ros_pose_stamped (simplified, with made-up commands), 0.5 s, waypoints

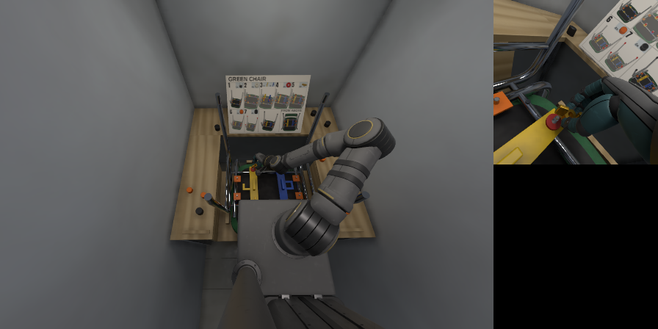R 409 110 147, -3 24 -97, 96 29 4, 11, tips 13 27 104, 20 50 105, 5 50 105. Base. Head 0 62. Camera 4 159 914, 47 0 -88, 0 -100 0
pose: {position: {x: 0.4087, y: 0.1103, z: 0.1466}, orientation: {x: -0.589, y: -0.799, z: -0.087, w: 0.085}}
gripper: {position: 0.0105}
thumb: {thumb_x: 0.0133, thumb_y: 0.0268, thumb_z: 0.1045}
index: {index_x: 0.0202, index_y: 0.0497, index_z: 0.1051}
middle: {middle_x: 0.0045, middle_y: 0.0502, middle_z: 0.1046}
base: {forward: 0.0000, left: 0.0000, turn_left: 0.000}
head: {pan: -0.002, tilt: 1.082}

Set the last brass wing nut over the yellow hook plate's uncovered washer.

pose: {position: {x: 0.4084, y: 0.1183, z: 0.1365}, orientation: {x: -0.579, y: -0.807, z: -0.086, w: 0.086}}
gripper: {position: 0.0000}
thumb: {thumb_x: 0.0139, thumb_y: 0.0393, thumb_z: 0.1007}
index: {index_x: 0.0187, index_y: 0.0424, index_z: 0.1024}
middle: {middle_x: 0.0052, middle_y: 0.0448, middle_z: 0.1030}
base: {forward: -0.0001, left: 0.0000, turn_left: 0.000}
